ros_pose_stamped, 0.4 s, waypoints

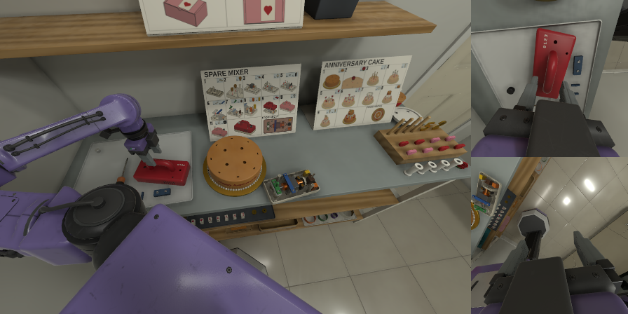R 341 -319 375, 0 0 -100, 0 -100 0, 94. L 260 467 127, 0 0 -100, -90 -43 0, 46. Base. Head 31 55. Camera 112 37 625, 49 29 -82, 52 -86 0
right_pose: {position: {x: 0.3412, y: -0.3190, z: 0.3752}, orientation: {x: -1.000, y: 0.000, z: 0.000, w: 0.000}}
right_gripper: {position: 0.0940}
left_pose: {position: {x: 0.2599, y: 0.4674, z: 0.1273}, orientation: {x: -0.845, y: 0.535, z: -0.001, w: 0.000}}
left_gripper: {position: 0.0458}
base: {forward: 0.0000, left: 0.0000, turn_left: 0.000}
head: {pan: 0.542, tilt: 0.962}

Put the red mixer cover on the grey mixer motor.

right_pose: {position: {x: 0.3413, y: -0.3193, z: 0.3750}, orientation: {x: -1.000, y: 0.000, z: 0.000, w: 0.000}}
left_pose: {position: {x: 0.2590, y: 0.4678, z: 0.1240}, orientation: {x: -0.846, y: 0.533, z: 0.002, w: 0.001}}
base: {forward: -0.0002, left: 0.0000, turn_left: 0.000}
head: {pan: 0.539, tilt: 0.962}
